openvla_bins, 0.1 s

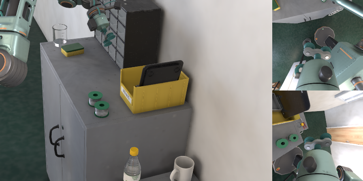R -95 -179 1557, 41 88 -25, 31 -39 -87, 40. L -429 -354 1512, 2 88 48, -4 48 -88, 40. Camera 1868, 7 -85 -53

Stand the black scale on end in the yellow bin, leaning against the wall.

done
